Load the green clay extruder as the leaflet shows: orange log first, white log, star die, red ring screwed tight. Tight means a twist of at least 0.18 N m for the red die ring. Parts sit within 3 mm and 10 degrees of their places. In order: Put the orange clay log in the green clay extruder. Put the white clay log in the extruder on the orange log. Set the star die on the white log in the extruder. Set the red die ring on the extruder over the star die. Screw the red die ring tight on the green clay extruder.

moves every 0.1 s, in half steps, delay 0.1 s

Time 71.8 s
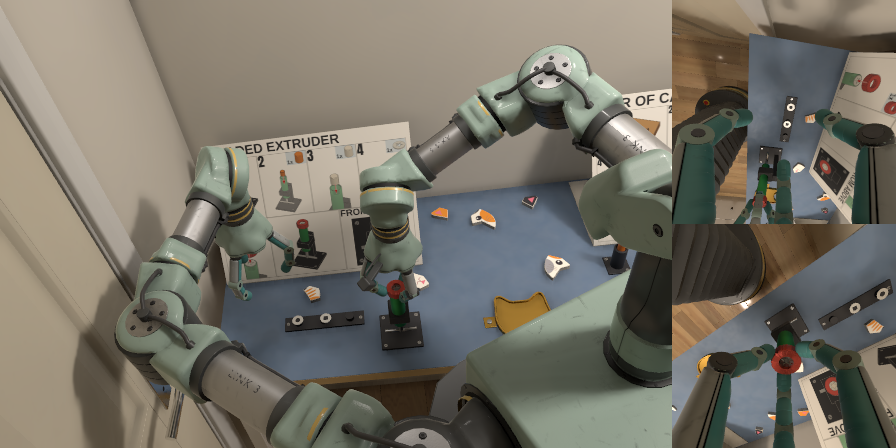C547 R494730425500600500459500591028t500480646i522510647m482511645e557640436 L434716430500600501436500576079t500548647i541476647m459476647e424659359

R501496501501636499500
R504494501501636501500i466485478m528484481
R504494501501638501500e506520506
R504494501501638501500
R506494503501638499500
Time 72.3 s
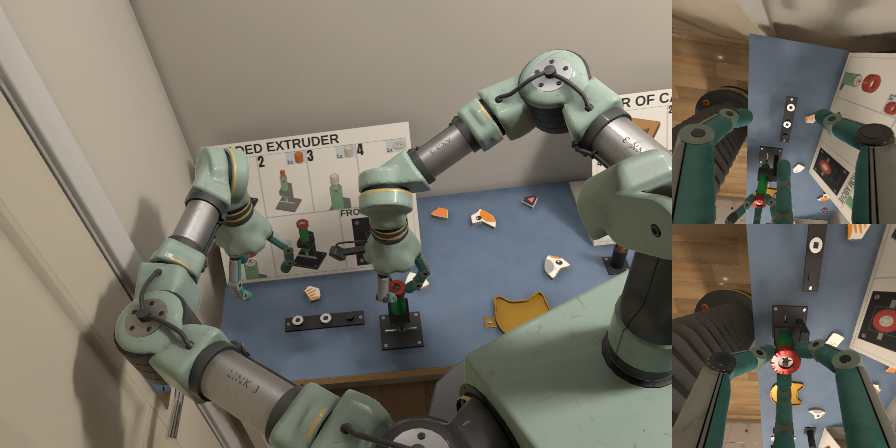C547 R493730425500600500561500579027t500480646i521510646m483510645e558644437 L433717430500600500435500576079t500548647i541476647m459476647e424659359

R506494503501636499500
R506494503501636499500
R509494503501638499500
R509494503500638500500
R509494503500638500500
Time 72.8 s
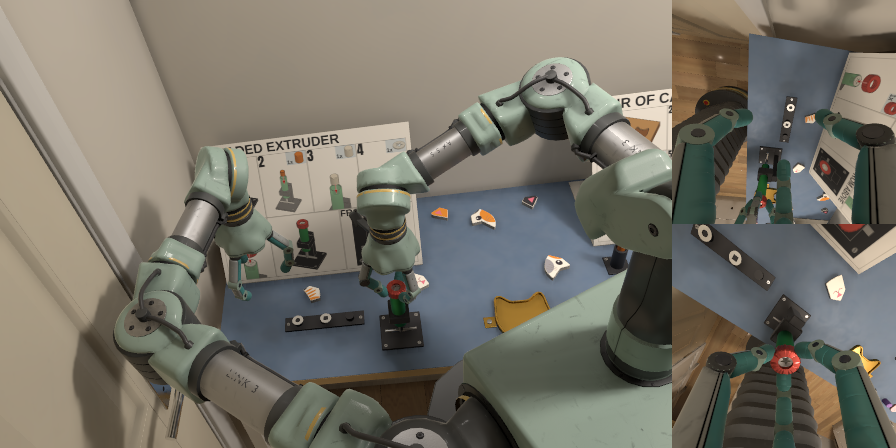C547 R493730425500600500600500494027t500480646i521510646m482510645e559647438 L433717430500600500436500576079t500548647i541476647m459476647e424659359

R510494501501638499500
R508494500501638499500
R510494498501638499500e504532504
R510494498500636500500
R508494497499636499500
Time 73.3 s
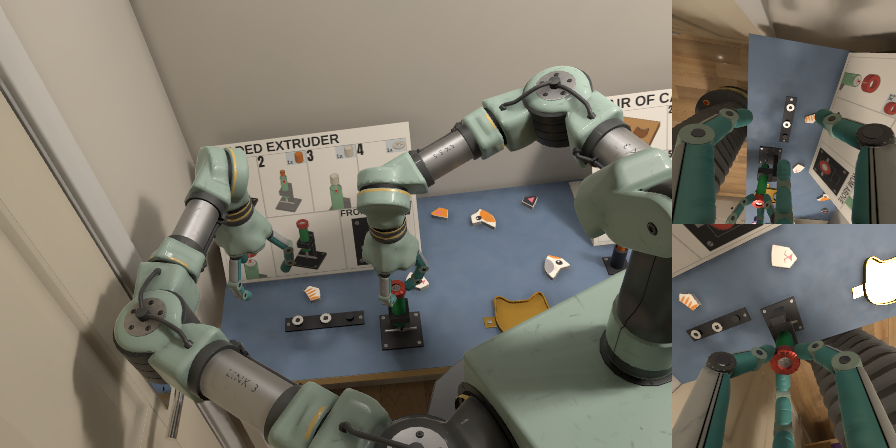C547 R493730426500600500550500414027t500480646i519511646m481510646e560652439 L433717430500600500436500576079t500548647i541476647m459476647e424659359

R508494497499636499500
R508494497500638497500i469484479m531485479
R507494496501636499500
R507494496501636499500
R507494496500636500500
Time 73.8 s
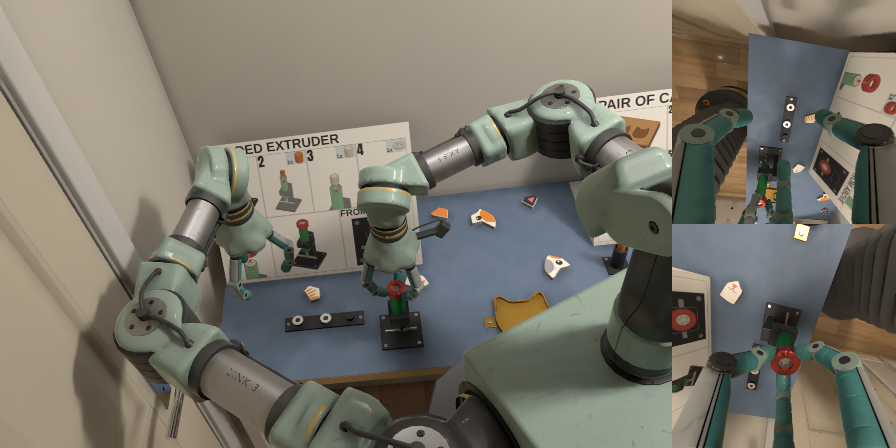C547 R493730426500600500457500410027t500481646i519511646m481510646e562658439 L433717430500600500436500576079t500548647i541476647m459476647e424659359

R506494497499636499500
R504494496499638499500
R504494496500628500500
R504494496500590500500
hold
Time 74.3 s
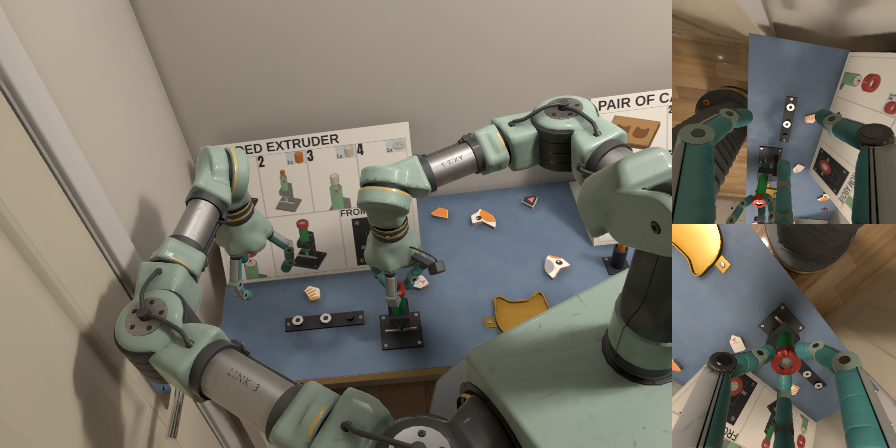C547 R493730426500600500402500480027t500481646i520511646m481511646e563665439 L434717430500600500436500576079t500548647i541476647m459476647e424659359

Rt500521489i471485482m527485483
Rt500517491i475487485m524487486
Rt500520489i472486482m527485483
Rt500517491i476488486m523488487
R503494497500492500500t500508497i488494495m512494495
R503494497500482500500t500499500i499500500m500500501
R503494497500458500500t500498500i501501500m499501500
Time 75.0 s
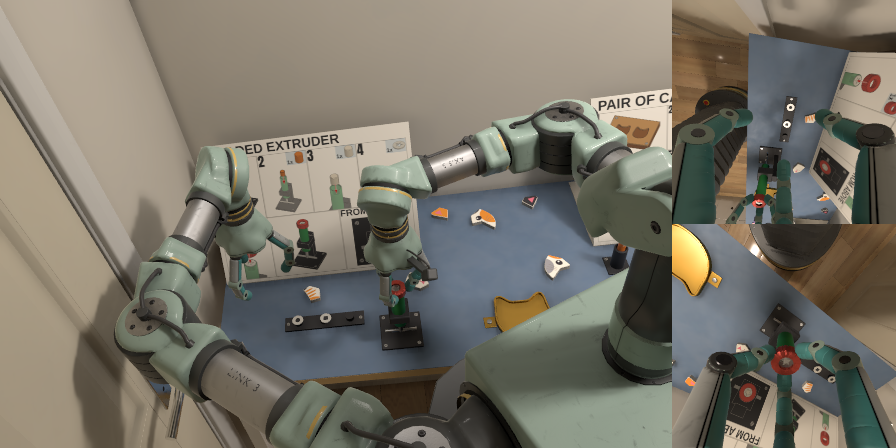C547 R493730426500600500401500484028t500480646i521511647m481512646e563665439 L434717430500600500436500576079t500548647i541476647m459476647e424659359

R503496497500432500500t500498500i502501500m498501500
R503496497500404500500t500497499i503501499m498502499
R503498500499382501500t500494500i504502500m497503500
R503498500499368501500t500494500i502502500m497503500
R503498500499362501500m498501500
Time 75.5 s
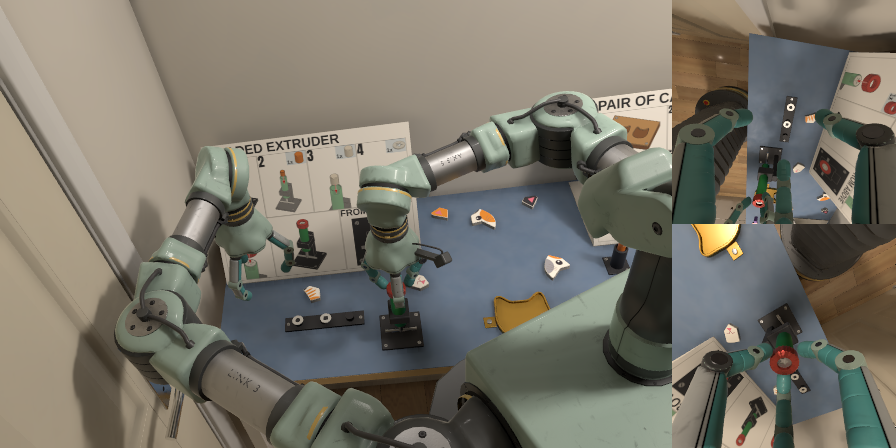C547 R493730425500600499427500432038t500474646i524513646m476514646e562660439 L433717430500600500436500576079t500548647i541476647m459476647e424659359

R503496500500360500500
R504496499500360500500m500499500
R503496497500358500500
R503498497500358500500
R503498497499360501500
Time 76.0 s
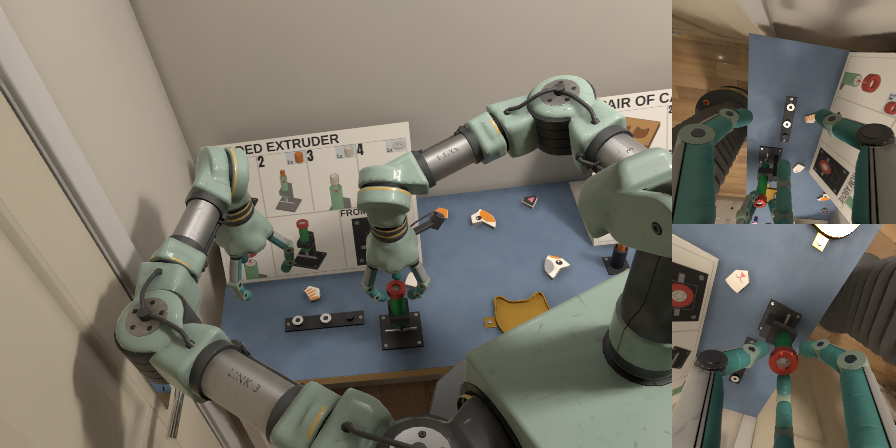C547 R493730426501600500519500402041t500471646i524514647m475514647e560653439 L434717430500600500436500576079t500548647i541476647m459476647e424659359

R503498500499360501500
R504496499499360501500
R503496500500360500500
R504496499501360501500
R504498499500360500500
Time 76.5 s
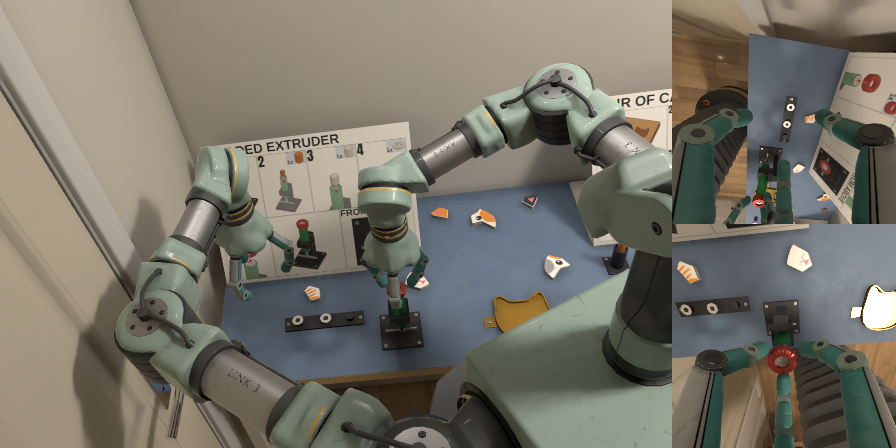C547 R493730426501600500593499463041t500471646i524514647m475514647e559648438 L434717430500600500436500576079t500548647i541476647m459476647e424659359

R503498497499358501500
R501498499499358501500
R503498500499360501500
R503496500500360500500
R504496499500360500500
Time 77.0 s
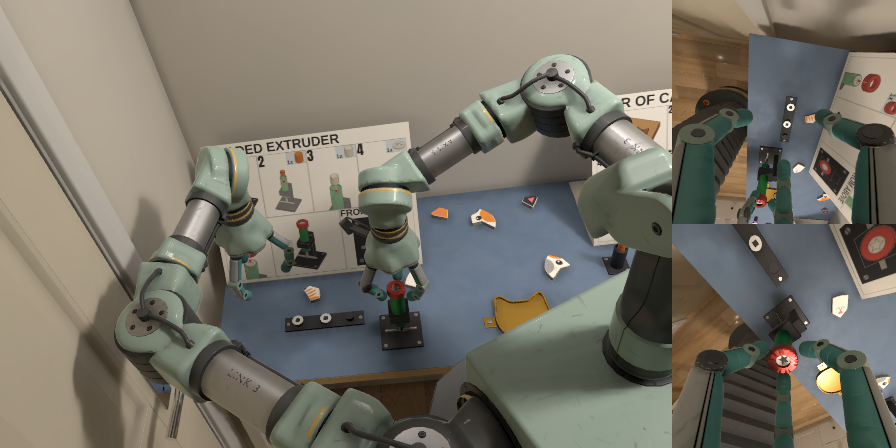C547 R493730426500600500580500560041t500471646i524514647m475514647e558644437 L434717430500600500436500576079t500548647i541476647m459476647e424659359

R504498499500360500500
R504498499499360501500
R504498499499358501500
R503496497499358501500
R503496497500358500500
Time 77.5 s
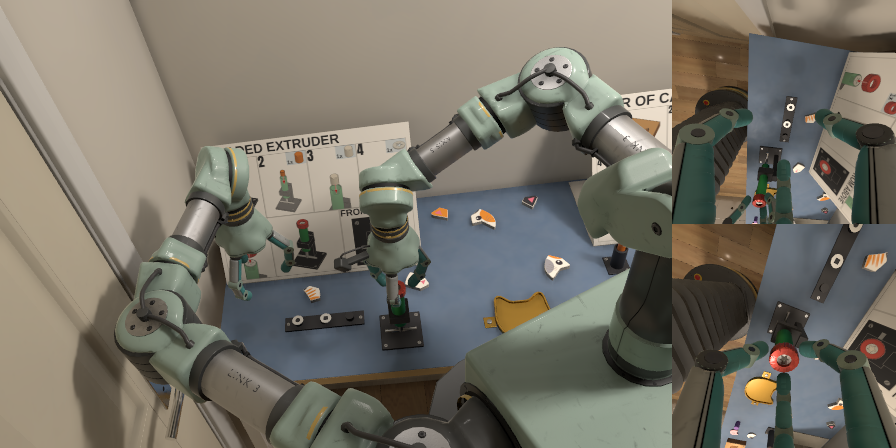C547 R494730426500600500492500600041t500471646i524514647m475514647e557641437 L434717430500600500436500576079t500548647i541476647m459476647e424659359

R501496499500360500500
R503498500500360500500
R503498500500388500500
R504498499500432500500
hold
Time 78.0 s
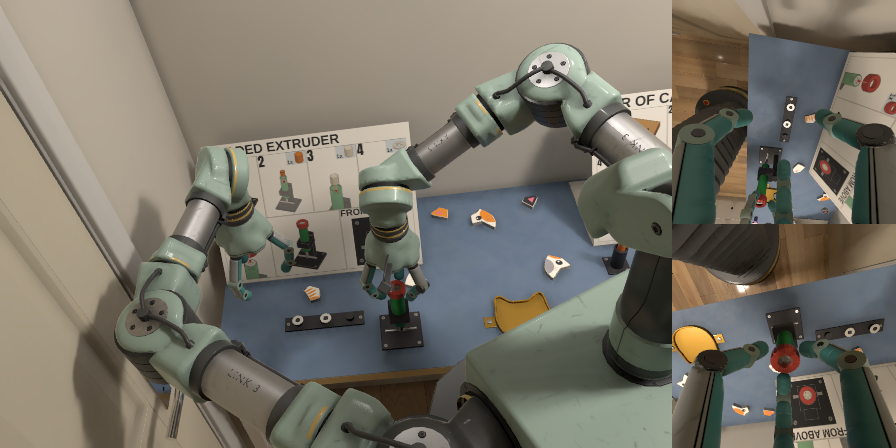C547 R493730426500600500415500552041t500471646i524514647m475514647e556639436 L433717430500600500436500576079t500548647i541476647m459476647e424659359

hold
hold
Ri499500500m501500500
R501498499500510500500t500505500i496497500m504498500
R501498499500526500500
R501496499500554500500i496497500m504498500
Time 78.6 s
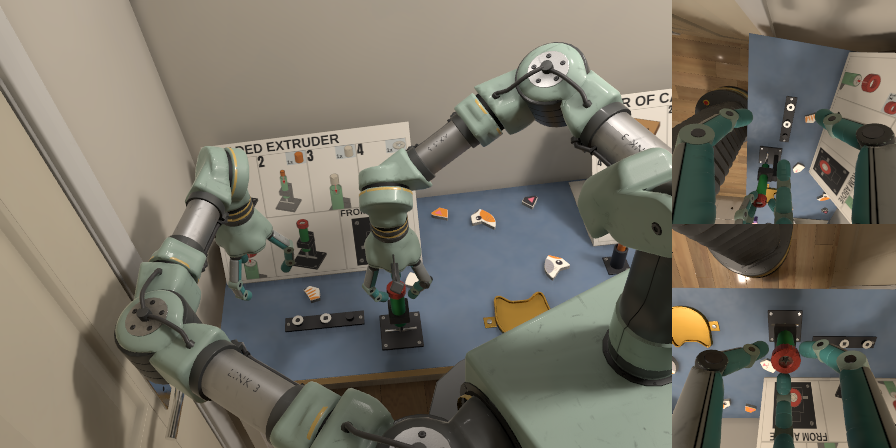C547 R493730426500600500413500549037t500474646i523513647m477513647e556639436 L434717430500600500436500576079t500548647i541476647m459476647e424659359

R503496500501580501500t500505500i495498500m504498500
R503496500501606501500i500501500m504498500
R504498499500624500500t500499500m505497500
R504498499500636500500t500499500m502499500
R501498499500640500500t500511495i485491493m511493494
